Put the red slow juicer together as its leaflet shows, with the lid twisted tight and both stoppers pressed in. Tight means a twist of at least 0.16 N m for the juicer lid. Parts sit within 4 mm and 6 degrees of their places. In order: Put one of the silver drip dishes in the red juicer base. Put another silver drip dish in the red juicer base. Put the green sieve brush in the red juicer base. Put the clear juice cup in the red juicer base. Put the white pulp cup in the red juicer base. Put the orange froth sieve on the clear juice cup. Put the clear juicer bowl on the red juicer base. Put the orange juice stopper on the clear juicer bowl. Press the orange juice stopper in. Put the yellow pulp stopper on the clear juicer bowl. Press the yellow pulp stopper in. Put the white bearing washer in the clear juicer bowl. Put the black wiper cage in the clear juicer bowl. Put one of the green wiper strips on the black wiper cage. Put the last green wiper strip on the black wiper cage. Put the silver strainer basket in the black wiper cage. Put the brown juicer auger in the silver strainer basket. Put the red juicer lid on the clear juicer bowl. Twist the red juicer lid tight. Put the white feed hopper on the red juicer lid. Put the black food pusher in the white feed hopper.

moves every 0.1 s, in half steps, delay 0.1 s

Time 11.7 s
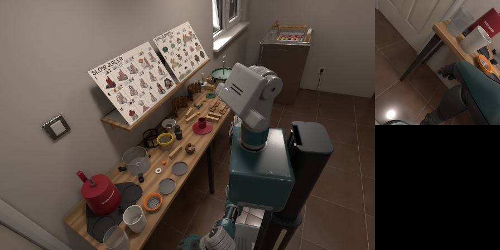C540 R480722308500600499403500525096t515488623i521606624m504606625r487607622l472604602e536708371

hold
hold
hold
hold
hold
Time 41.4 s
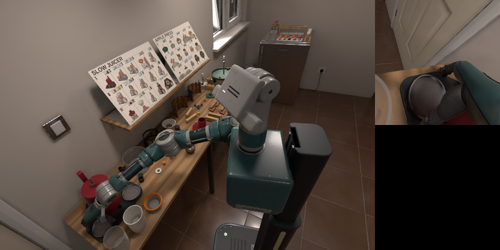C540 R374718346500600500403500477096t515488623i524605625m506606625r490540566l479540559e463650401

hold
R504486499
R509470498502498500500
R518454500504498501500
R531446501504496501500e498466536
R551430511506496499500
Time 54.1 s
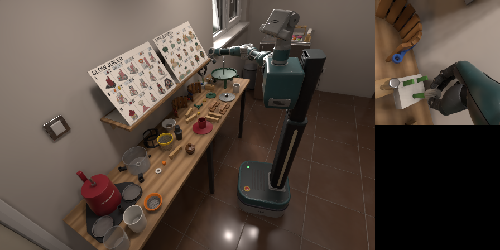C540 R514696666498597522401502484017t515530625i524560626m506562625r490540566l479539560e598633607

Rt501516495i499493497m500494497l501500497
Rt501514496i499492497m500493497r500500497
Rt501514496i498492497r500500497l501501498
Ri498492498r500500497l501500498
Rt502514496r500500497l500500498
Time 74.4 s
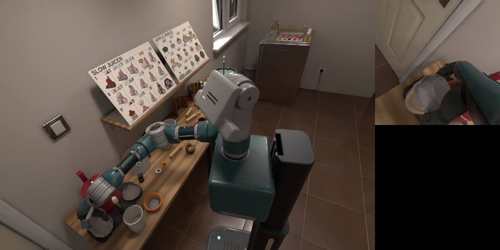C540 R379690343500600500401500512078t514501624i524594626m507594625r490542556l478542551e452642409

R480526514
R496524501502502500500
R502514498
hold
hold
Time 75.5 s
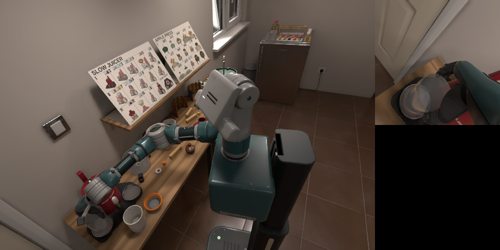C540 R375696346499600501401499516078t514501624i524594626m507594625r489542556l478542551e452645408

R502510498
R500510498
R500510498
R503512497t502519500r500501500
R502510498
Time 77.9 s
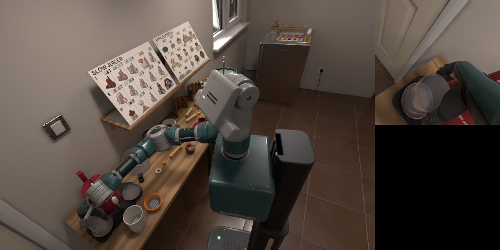C540 R375700346499600500401499516096t515491624i524602625m507602625r490541559l478540553e452647408

Rr500500504
R502492498r500501503l500500503
R502476498r500500502
R513460499t500499500i500501500m500502500r500500502l500500502
R541454499
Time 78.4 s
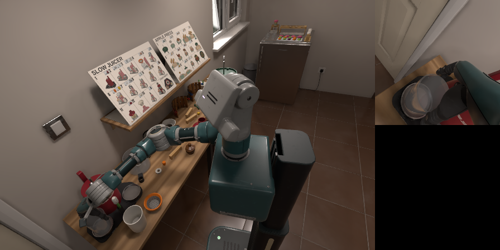C540 R375697346499600501401499516096t515491624i524602625m507602625r490540565l478539558e452645409

R574462498498502500500t500498499i500502499m500502500r500500501
R604476501498502498500l501500500e519498551
R623490501t500499500e522504550
R627502502e523510544
R613512499e521518533
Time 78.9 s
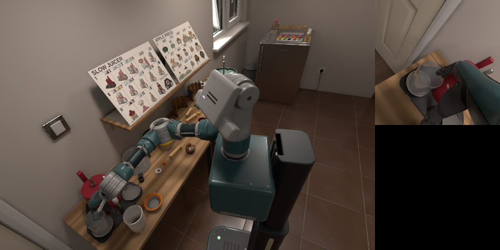C540 R398690347499600499401499517096t515489623i524600626m507605625r490540566l479539559e457645421

R588518499501502496500e516518520
R562524497
R537528498
R521528499
hold
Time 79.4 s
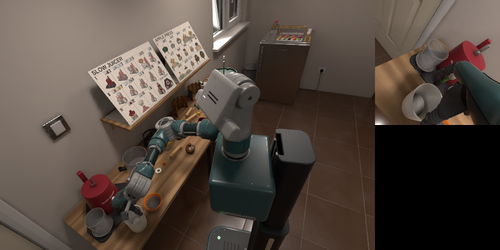C540 R415695347501600500402501518096t515489623i524600626m507605625r490540566l479539559e460650424

hold
hold
R506512501502500500500
R509524504
R509530504
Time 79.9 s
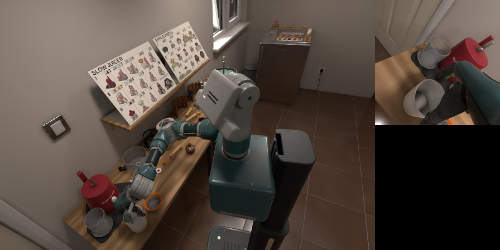C540 R416699348501600500402501518096t515489623i524600626m507605625r490540566l479539559e461651425

R504524501
R500520498
R501516496
hold
R502502498
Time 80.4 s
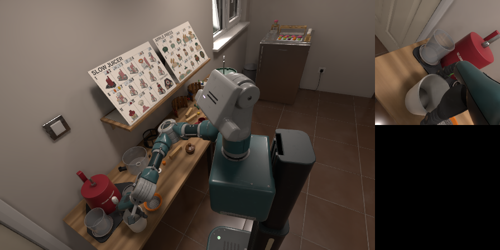C540 R417704348501600500402501518096t515489623i524600626m507605625r490540566l479539559e462654425

hold
hold
Rt500504501i500501499m499498500
Rt500506501i500499499m499495500
Rt500507501i500500499
Rt500502501i500505499m500495500
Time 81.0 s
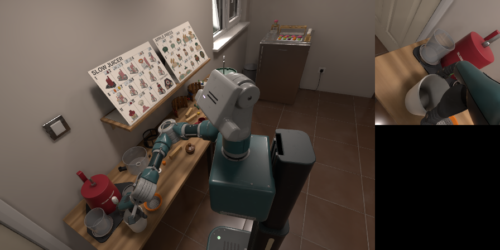C540 R417704348501600500402501518092t515492624i524597627m506601625r490540566l479539559e462654425

Rt500499501i500507498m500495500
Rm500495500
Rm500495500
Rm500495500
Rm500495500
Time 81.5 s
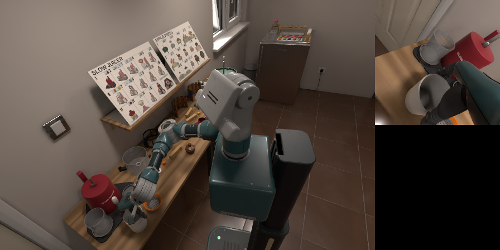C540 R417704348501600500402501518092t515492624i523603625m506594625r490540566l479539559e462654425

Rm500495500
Rm500495500
Rt500507502i500498501m500498500
Rt500515503i500495501m500496499r500500497l500500498
Rt500521503i500492502m500493499
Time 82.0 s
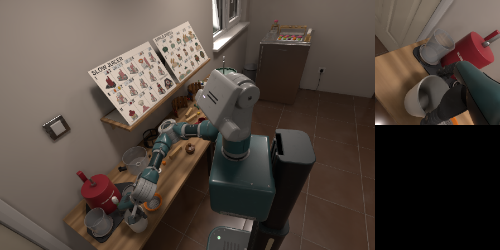C540 R417704348501600500402501518089t515492624i523602626m506590626r490540566l479539559e462654425

Rt500517503m500490499r500500497l501500497
Rt499512501i500496501m500486499r500500497
Rm500485499l501500498
Rr500500497l500500498
Rt499513502l500500498
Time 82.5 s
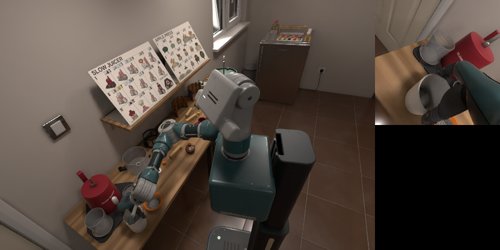C540 R417704348501600500402501518081t515497625i523595627m506592625r490540561l479539555e462654425

R501498496r500501497l500500498
R501488496
R500476500r500501498l500501498e494482501
R500460508500508502500
R497450522500516502500
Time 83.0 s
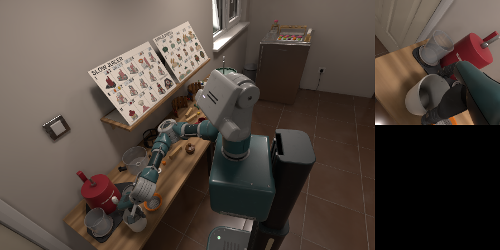C540 R416701348501600500402500518082t515497625i523595627m506592625r490541557l479540552e461651425

R493442550500524502500m501487499r499501499l500501499
R485444579502528502500
R469456602502532500500e525468553
R455470611500534500500
R445486611500534498500
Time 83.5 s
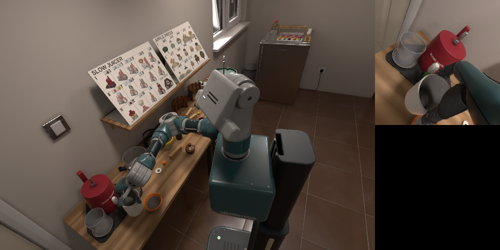C540 R411688366499600500408499540082t515497625i524595627m506592626r490542556l478541551e466645435

R442500602500532498500
R452516579500528498500
R467528556500524500500
R483534529500516500500
R494532509
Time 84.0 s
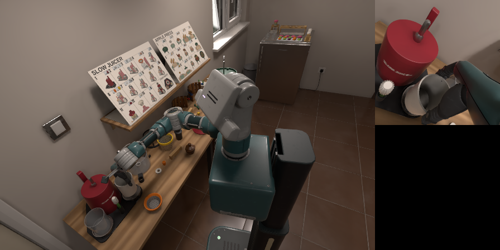C540 R399691388501600500421501562082t515497625i524595627m506592626r490542556l478541551e469646439

R500520498e500506498
R503508497502502502500e500500500
Re500496502
hold
R500496498
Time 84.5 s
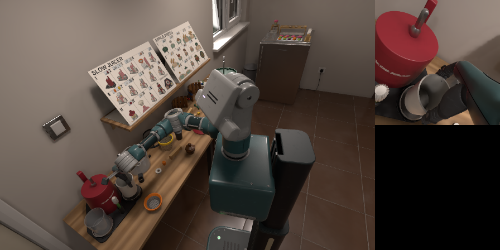C540 R399695388500600500423500564082t515497625i524595627m506592626r490542556l478541551e469647439

R500498498
R501502496
R501508496502498498500
R501510496
R501510496
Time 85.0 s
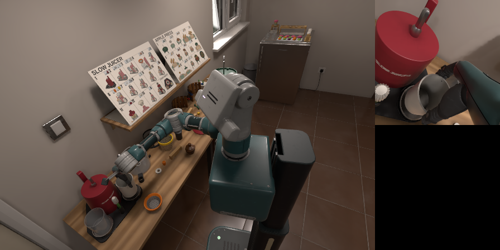C540 R399696388501600501423500563082t515497625i524595627m506592626r490542556l478541551e469647438

R503510497t500512502m499487499r500501499
R502508498
R502508498
R502510498
R502510498
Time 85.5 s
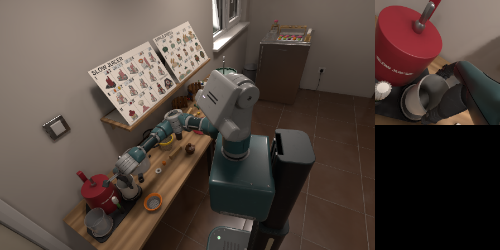C540 R399699388501600501422500563082t515496625i524595627m505592626r490543556l478541551e469649438

R500508498
R500504498
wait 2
Rt499506501i500499500m500493500
Rt500499500i500499500m500499500
Ri500501500m500501500
R500498498t500499500i500502500m500502500
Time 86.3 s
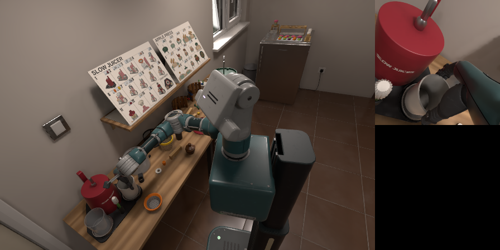C540 R399700388501600501422500563084t515494625i523595627m505592626r490543556l478541551e470649438

Ri500502500
Ri500501500
R502498498
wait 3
R501482496i500499500
R505464495500496500500t500499500m500502500
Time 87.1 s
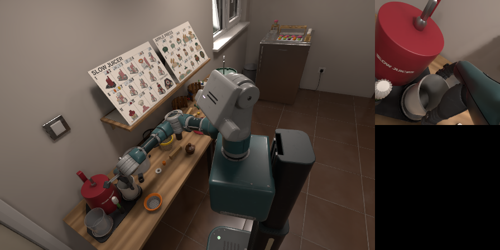C540 R399700388501600501422500563087t515494625i524597627m505594626r490543556l478541551e470649438

R524454485500484502500
R547458472502470502500i500501500m500502500r500499501l500499501
R576472455501460504500t500497499i500506499m500510500r500497503l501498503e526486530
R595488443501458504500t500496499i500507498m501510500r500498506l501498505e528494529
R606516440501456504500t500496499i500506498r500499504e530508523
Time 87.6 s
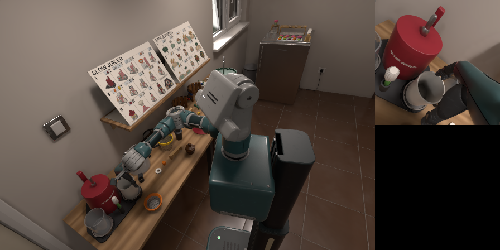C540 R410691382498600501411498545094t515492624i524600626m505602626r490540558l479540553e474645444

R599538442502456502500t500497499r500500503
R577564458500458498500r500500502l500500502
R553580473499464494500i500503499r500500502
R532580487499472494500r500500502l500500502
R518564494499478496500r500500502
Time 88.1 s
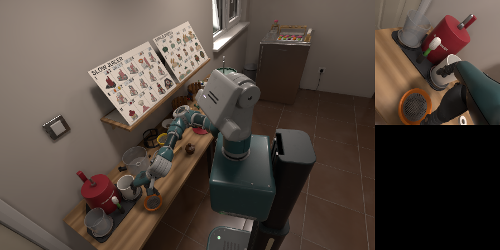C540 R430704371498600501401498511096t515488623i523604625m506606626r490540563l478539557e482653448

R509546498499484496500r500500502l501500502e518508510
R504534499498490498500r500500502e511502507
R503518497500494498500l500500501
R501506496500498500500
hold
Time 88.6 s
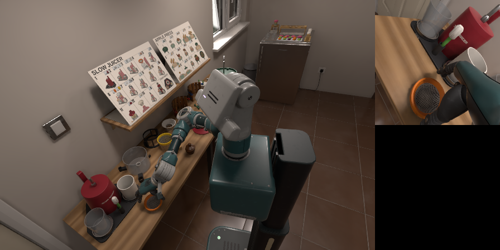C540 R432714371501600500400501500096t515488623i523605625m506606626r490540566l479539560e484654449

hold
R503510503
R503522505
R503528503
R502522500
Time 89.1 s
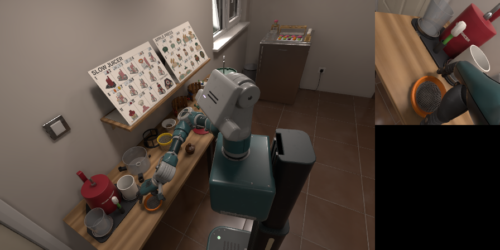C540 R432717372501600500400501501096t515488623i523605625m506606626r490540566l478539560e486656449

R502516498
R502512498
R500508498
hold
hold
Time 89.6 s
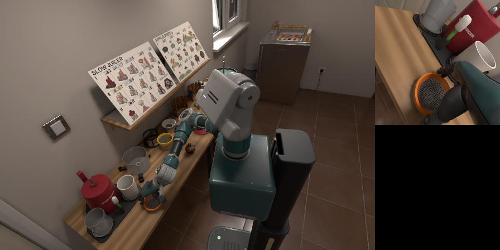C540 R432720372501600500400501501096t515488623i523605625m506606626r490540566l478539560e486657449

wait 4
Rt500507502i500497501m500498500
Rt500510502i500495501m500496500
Rt500508501
Rt500502500i500499500m500496500
Rt500499500i500504499m500496500
Rm500496500
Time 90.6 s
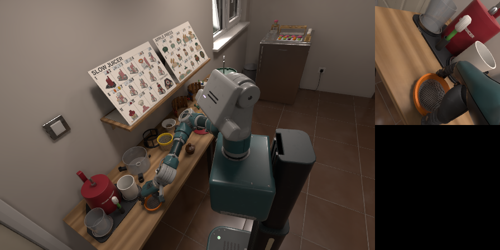C540 R432720372500600500400500501092t515493624i523599626m506601626r490540566l478539560e486657449

Rm500496500
Rm500496499
Rm500496500
Rt500506501i500498500m500499500
Rt500513502i500495501m500498500r500500498l501501498
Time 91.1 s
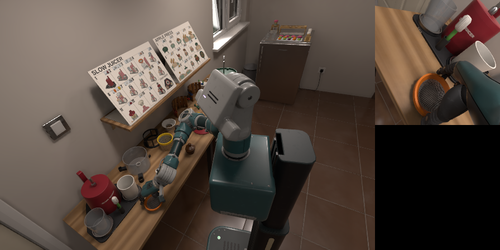C540 R432720372501600500400501501092t515492624i523603625m506596625r490540566l478539560e486657449

Rt500517502i500494502m500494500r500500497
Rt500513502m500492500r500500497l501500497
Rt500513501i500494502m500489500r500500497l501500497
Rt500512501r500500497
Rr500500497l500500498
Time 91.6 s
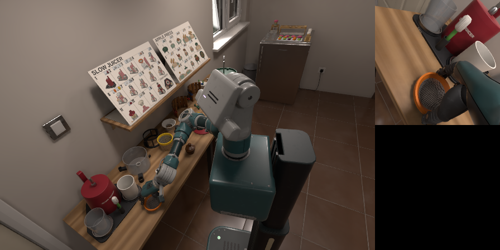C540 R432720372501600500400501501087t515497625i524600626m506598625r490540562l479539556e486657449

Rt500514501r500500497l500500498
hold
R502490498m500491500r500501497l500501498
R502480498
R499466496502498500500
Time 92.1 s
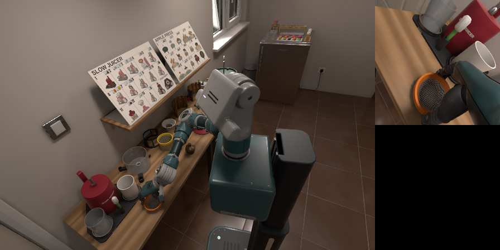C540 R432719372501600500400501501087t515497624i524599626m506597625r490540558l479540553e486657449

R494456490i499496501r500501499l500501499
R480444477500498500500e469470491
R466434462500498500500
R450428448500496500500r499501499l500501499
R440426437500496502500
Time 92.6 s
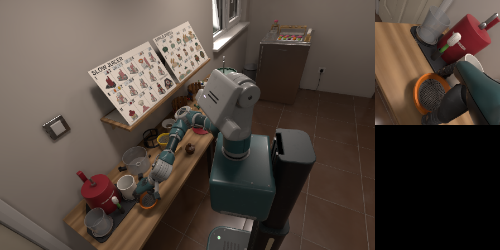C540 R427706367500600501400500499087t515497624i523599626m506597625r490541557l478541552e477650445

R430428435
R424432438502498502500e434464438
R413440448e442462440
R403446458e450466442
R396458469498502500500e457474443
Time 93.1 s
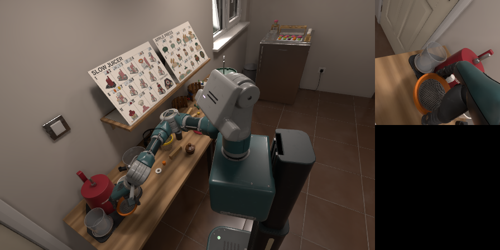C540 R407689353499600501400500497087t515497624i523599626m506597625r490542556l478542551e461642430

R391466476e462478442
R392478480e466482441
R399490484500502500500
R423508487
R448524493500502502500
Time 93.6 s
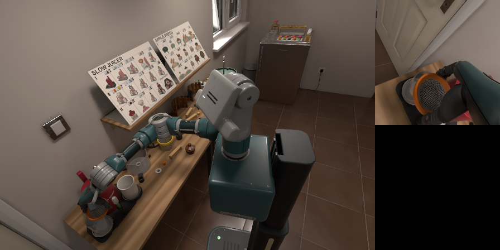C540 R380683347501600500400501498087t515497624i523599626m506597625r490542556l478542551e453638415

R474532496
R492530498
R502520498
hold
hold
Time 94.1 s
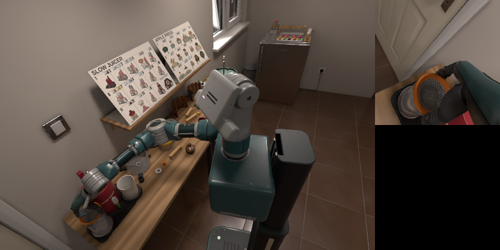C540 R375690346500600500400500499087t515497624i523599626m506597625r490542556l478542551e452641412

hold
R500502500498500500500
R500506500492500500500
R500508502492500500500
R502508502494500501500
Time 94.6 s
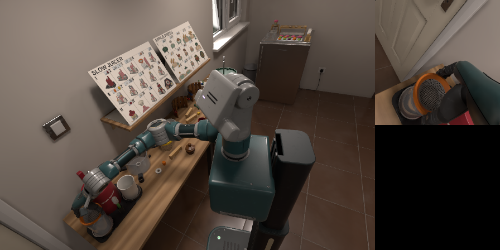C540 R375691346500600496400500499087t515497624i523599626m506597625r490542556l478542551e453643413

R502510498
R503510497
R501510496
R500510498
R502510498
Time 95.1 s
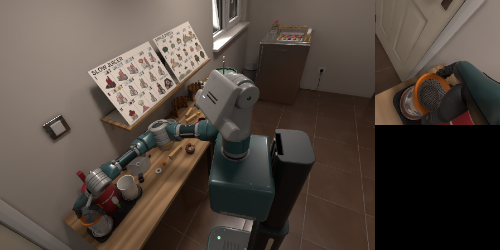C540 R375694346500600495400500499087t515497624i523599626m506597625r490542556l478542551e454644414

R502508498
R502508498
R500510498t499514501i499497500m501491500r500501500
R500510498
R503510497
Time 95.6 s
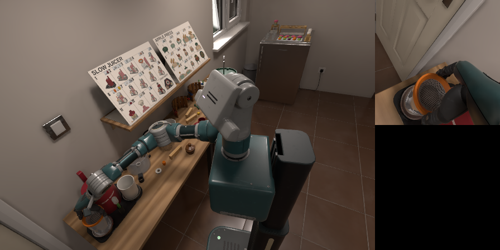C540 R375696347500600495400500499087t514496624i523599626m506596626r490543556l478542551e454646413

R502508498
R502504498
Rt501516502i500498500
hold
hold
R502500498
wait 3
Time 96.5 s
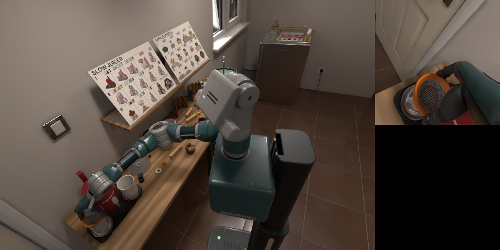C540 R375697347500600495400500499087t514496624i523599626m506596626r490543556l478542551e454646413

Rt502516502i499499500
hold
Rt501509501m500496500
R502498498t499501500i501500500m500499500
Rt499499500i500501500m500501500
Rt499499500i500502499m500502500
R501498496t500499500m500503500
